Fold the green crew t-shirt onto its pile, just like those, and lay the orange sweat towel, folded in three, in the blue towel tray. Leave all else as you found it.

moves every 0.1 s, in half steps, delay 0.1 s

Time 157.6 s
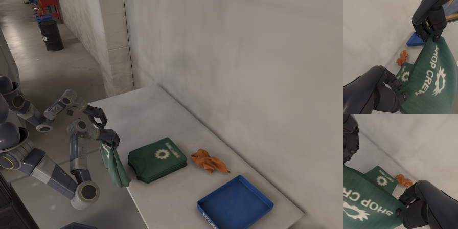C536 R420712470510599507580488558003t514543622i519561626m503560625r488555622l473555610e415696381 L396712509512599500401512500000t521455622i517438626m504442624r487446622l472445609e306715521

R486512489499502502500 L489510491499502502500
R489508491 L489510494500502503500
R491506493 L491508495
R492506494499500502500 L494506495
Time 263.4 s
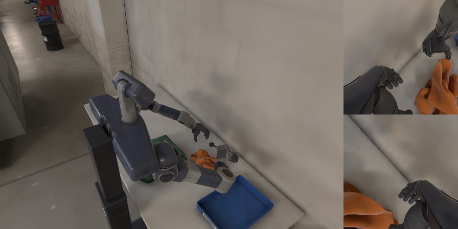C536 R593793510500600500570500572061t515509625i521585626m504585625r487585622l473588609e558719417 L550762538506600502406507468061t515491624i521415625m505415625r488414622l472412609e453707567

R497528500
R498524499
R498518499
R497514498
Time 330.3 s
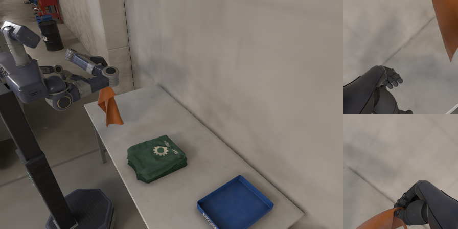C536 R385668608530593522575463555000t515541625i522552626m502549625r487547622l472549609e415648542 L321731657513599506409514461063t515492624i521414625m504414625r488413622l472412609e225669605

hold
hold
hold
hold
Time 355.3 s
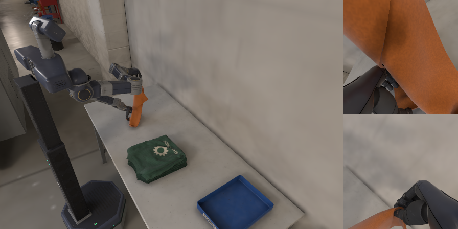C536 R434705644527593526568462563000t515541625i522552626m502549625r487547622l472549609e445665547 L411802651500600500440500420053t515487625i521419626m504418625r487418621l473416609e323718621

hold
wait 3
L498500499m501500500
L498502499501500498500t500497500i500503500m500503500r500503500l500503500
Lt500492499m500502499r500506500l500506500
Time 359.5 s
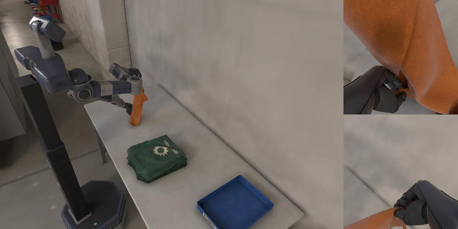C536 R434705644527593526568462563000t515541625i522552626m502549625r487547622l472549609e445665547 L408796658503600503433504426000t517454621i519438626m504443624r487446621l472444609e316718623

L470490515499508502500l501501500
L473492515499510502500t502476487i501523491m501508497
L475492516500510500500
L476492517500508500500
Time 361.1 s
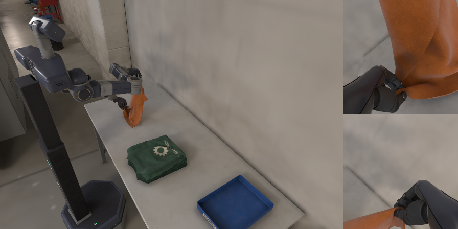C536 R434705644527593526568462563000t515541625i522552626m502549625r487547622l472549609e445665547 L392792672503600502419504441000t518453621i519438626m504443625r487448621l473446609e300712632

hold
hold
hold
hold
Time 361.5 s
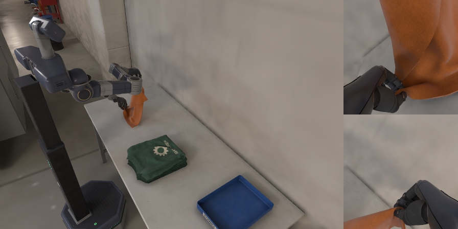C536 R434705644527593526568462563000t515541625i522552626m502549625r487547622l472549609e445665547 L392792672503600502419504441000t518453621i519438626m504443625r487448621l473446609e300712632

hold
hold
hold
hold
R507508498 L498498496
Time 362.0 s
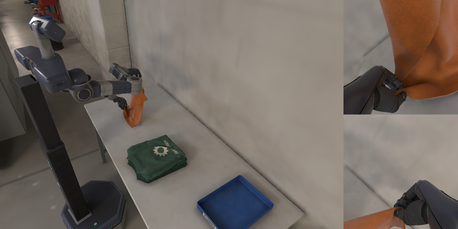C536 R434705644527593526568462563000t515541625i522552626m502549625r487547622l472549609e445665547 L392792672503600502419504441000t518453621i519438626m504443625r487448621l473446609e300712632

R517518498
R524528498
R531536499
R536542500
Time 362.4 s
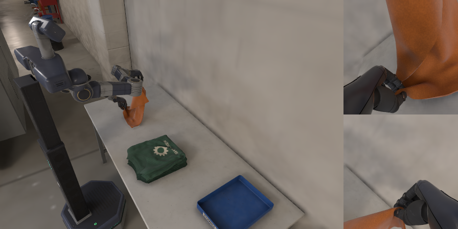C536 R439711645527593526568463563000t515541625i522552626m502549625r487547622l472549609e446668545 L392792671503600502419504441000t518453621i519438626m504443625r487448621l473446609e300712632

R536546500e501516488
R534548499e500516490
R532548497e499520492
R530548498e497522495
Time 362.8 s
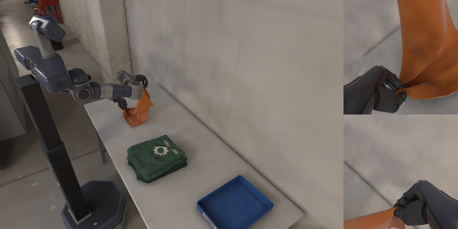C536 R448723645527593526568463563000t515541625i522552626m502549625r487547622l472549609e446673543 L392792671503600502419504441000t518453621i519438626m504443625r487448621l473446609e300712632

R528550499e494522498
R527550498
R524550496
R521550496
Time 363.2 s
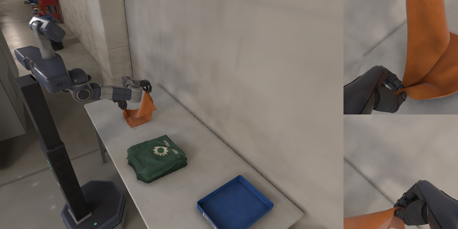C536 R454734645527593526568463563000t515541625i522552626m502549625r487547622l472549609e444678541 L392792672503600502419504441000t518453621i519438626m504443625r487448621l473446609e300712632

R519552495500500500500
R517552495e489518504
R515552494500500500500e489516507
R515552494499500502500
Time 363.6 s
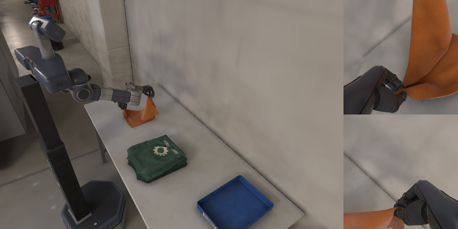C536 R457745645527593525568463563000t515541625i522552626m502549625r487547622l472549609e442682541 L392792672503600502419504441000t518453621i519438626m504443625r487448621l473446609e300712632

R515554494
R514554495
R512554494500500500500
R512556494e479518514
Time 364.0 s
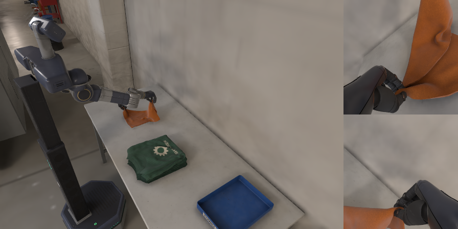C536 R461757644526593524568464564000t515541625i522552626m502549625r487547622l472549609e439688542 L392792671503600502419504441000t518453621i519438626m504443625r487448621l473446609e300712632

R511558493499500502500
R509556495
R508556493
R508552493
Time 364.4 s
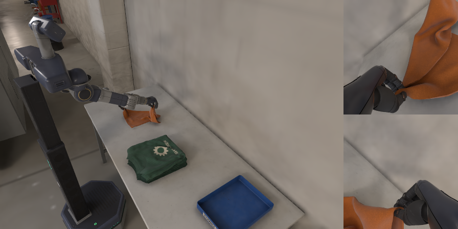C536 R463772644526594524568465564000t515541625i522552626m502549625r487547622l472549609e433693545 L392792672503600502419504441000t518453621i519438626m504443625r487448621l473446609e300712632

R505546494500500500500
R502536494
R501526496
R500514497
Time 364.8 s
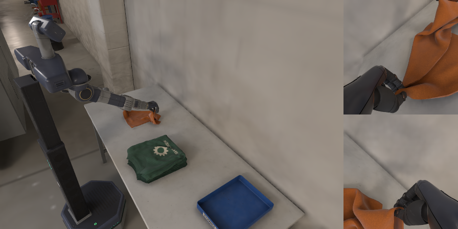C536 R464780643525594523568465564000t515541625i522552626m502549625r487547622l472549609e428697549 L392792671503600502419504441000t518453621i519438626m504443625r487448621l473446609e300712631

hold
hold
hold
hold
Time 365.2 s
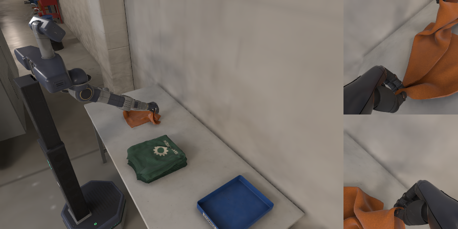C536 R464780643526594524569465564000t515541625i522552626m502549625r487547622l472549609e427697549 L392792671503600502419504441000t518453621i519438626m504443625r487448621l473446609e300712632

R500498497499500502500
hold
hold
hold
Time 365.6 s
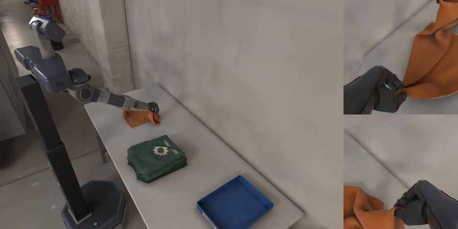C536 R464780643525594523569466564000t515541625i522552626m502549625r487547622l472549609e427697549 L392792672503600502419504441000t518453621i519438626m504443625r487448621l473446609e300712632

hold
R501502493t504534482i497479490m503492495r500501500l500501501
R503508490t502523490i498487494m502496497r500503500l500503501
R504510488t501500498i499504499m501508500r500512500l500511501
R503510490t500499500i499502500m501504500r500507500l499507500
R504510488t500489500i499509499m501512500r500511500l500510500
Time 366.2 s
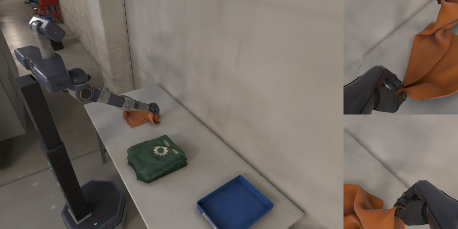C536 R465782642525594523569466564000t515541624i522555626m503553625r487554622l472555610e426698549 L392792672503600502419504441000t518453621i519438626m504443625r487448621l473446609e300712632

R504508488t500492500i499504499m501507500r500503500l501504499
R504508488t500487500i499513498m501515499r500511500l502507499
R503506490t500497500i500505499m500505500r500503500l501504500
R497488490499500502500t500491500i500509500m500508500r500509500l500510500e514492495
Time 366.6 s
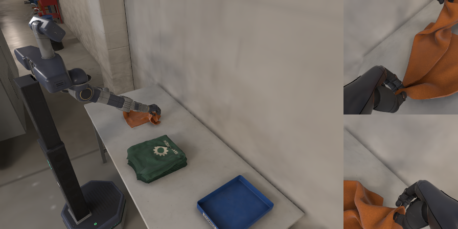C536 R466785640525594523569466564023t515529624i520566624m504567625r487564622l473564609e426699548 L392792671503600502419504441000t518453621i519438626m504443625r487448621l473446609e300712632

R493468492498500503500t500496500i500503501m500502501e532482482
R487452490495500506500t500487500i500511501m500510500r500513500l500513500e541476474
R480446487493500509500t500496500i500503500m500502500r500505500l500505500e541474474 L500498497
R475456486493502509500t500490500i500509500m500509500r500510500l500510500
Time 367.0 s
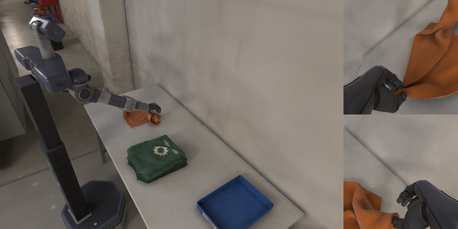C536 R464777638522595520570470565037t515521624i521573626m504573625r487573622l472575609e434694542 L392792672503600502419504441000t518453621i519438626m504443625r487448621l473446609e300712632

R468476483491502508500
R458492480491502508500m500506500
R448502479493502509500t500498500l500501500
R440508479493504509500t500498500i500501500m500502500r500501500l500501500e498504499
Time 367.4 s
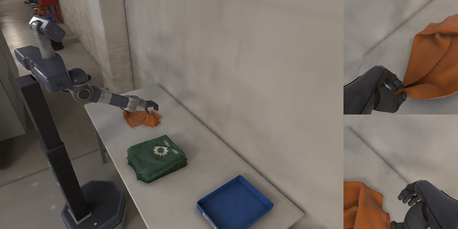C536 R456773635516598514573479565051t515514624i521580625m504580625r487580622l472582609e437693539 L392792671503600502419504441000t518453621i519438626m504443625r487448621l473446609e300712632

R436512478494504508500m500501500e495506503
R432516480494504508500
R431518481491504508500i500501500m500501500r500501500l500501500
R435520482491504508500
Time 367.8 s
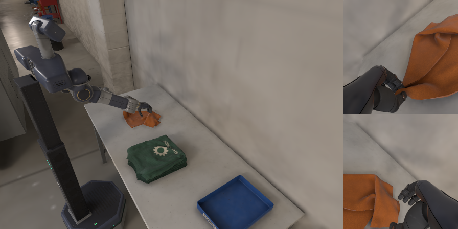C536 R441776630510599509576487564053t515513624i521580625m504581625r487581622l472583609e435696540 L392792671503600502419504441000t518453621i519438626m504443625r487448621l473446609e300712632

R438522485494504508500
R446528488495504506500e479512517
R451532492495504506500
R458536495495504506500
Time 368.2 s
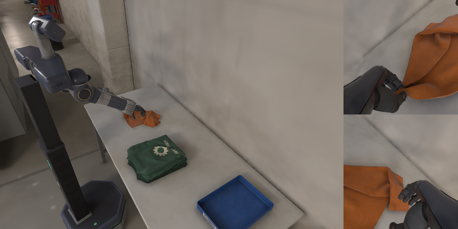C536 R428782627505600504578494562054t515512624i521581625m504582625r487582622l472584609e430699542 L392792671503600502419504441000t518453621i519438626m504443625r487448621l473446609e300712632

R464538497495504506500
R473534499496502505500
R481526498498502503500
R490512497
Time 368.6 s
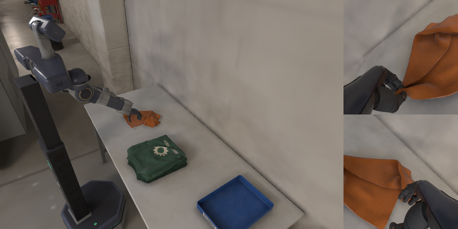C536 R421791627500600500580500560054t515512624i521581625m504582625r487582622l472584609e424702546 L392792672503600502419504441000t518453621i519438626m504443625r487448621l473446609e300712632

R497502498
hold
hold
R499500502500498500500 L500498497500504500500
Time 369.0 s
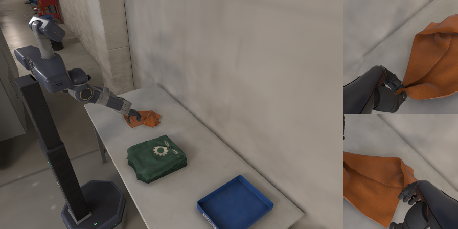C536 R420791627500600500580500560054t515512624i521581625m504582625r487582622l472584609e424702546 L392792671503600502419504441000t518453621i519438626m504443625r487448621l473446609e300712632

R498502509 L498498499500510500500
R497504513502496501500 L496498499500514500500
R497506513503496500500 L496496499500518500500
R499508514501496498500 L496496499500522500500
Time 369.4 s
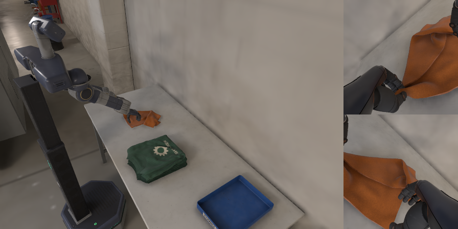C536 R420793631500600500578500562054t515512624i521581625m504582625r487582622l472584609e422702548 L391792672503600502412504452000t518453621i519438626m504444625r487448621l473446609e299707637

R497510513500494500500 L497496498500524500500
R498512509500494500500 L496498499500522500500
R499512504501494498500 L496496499500522500500e522452543
R500514500 L498496499500516500500
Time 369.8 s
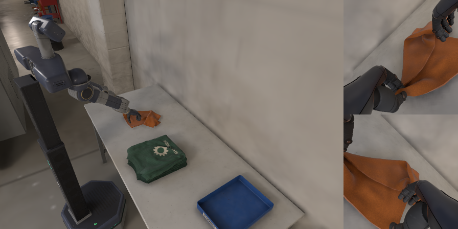C536 R420796633501600500576499566054t515512624i521581625m504582625r487582622l472584609e419702551 L390792673503600501406504467000t519453621i519438626m504444624r487448621l473446609e302697647

R500516497 L500494497500510500500
R498518496 L499496494500510500500
R498518496 L498496496500508500500
R500516497 L498496496498506499500t501476487
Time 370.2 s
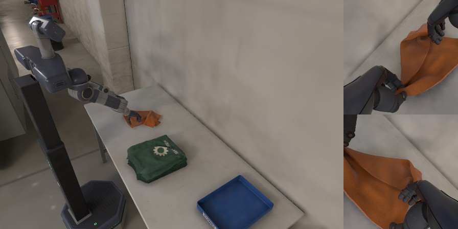C536 R420800633501600500575499566054t515512624i521581625m504582625r487582622l472584609e416703552 L390792673504600501404504473000t519453621i519438626m504444624r487448621l473446609e302696647

R500514497
R500510497
R500508497
Lm501508496
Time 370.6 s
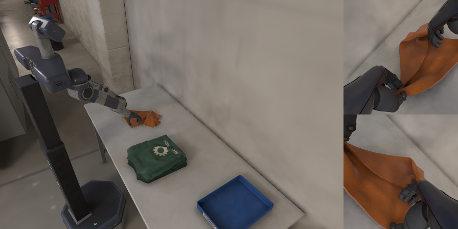C536 R420802633501600500575499566054t515512624i521581625m504582625r487582622l472584609e414704553 L390792672504600501403504474000t519453621i519438626m504444625r487448621l473446609e302697646

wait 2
R501502496t501500500
Rt501503500i500497500m500497500r500497500l500497500
Rt501509500i500496500m500498500r500494500l500494500
R501502498t501519497i500491499m500495499
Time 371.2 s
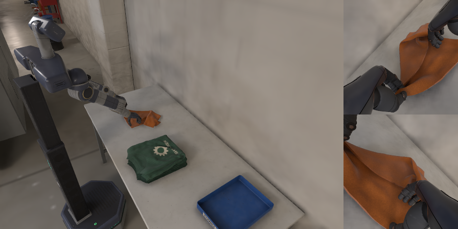C536 R420803633501600501575499566047t515517624i521578625m504580625r487578622l472580609e413704553 L390792672504600501403504474000t519453621i519438626m504444625r487448621l473446609e302697646

R503502500t502530492i500484497m500492498r500495500l500495500
Rt503532490i500481496m500489498r500495500l500495500
R501500498i500484497m500489499r500494500l500493500
R503498500t501509498m500492500r500493500l500493500
